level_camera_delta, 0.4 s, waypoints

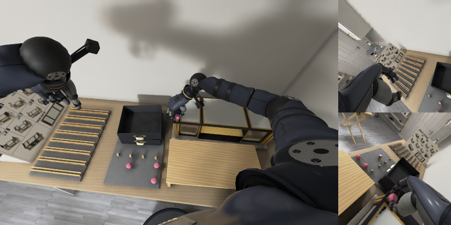R 42 624 463, 11 99 1, -99 11 -13, 20, tips 12 30 123, 24 64 125, 6 65 125, -10 41 58, -21 41 52. L -297 352 315, 0 100 -1, 82 0 -57, 29, tips 15 -25 124, 24 -68 125, 7 -69 125, -10 -40 66, -21 -39 60. Base. Head -25 52. Camera 827, 0 79 62, 100 0 0

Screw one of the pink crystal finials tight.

R500499500502591500484t508521493i499491497m499487495r500501498l500501499 L500500501500500500501t500500500i500500500m500500500r500500500l500500500 B500500500
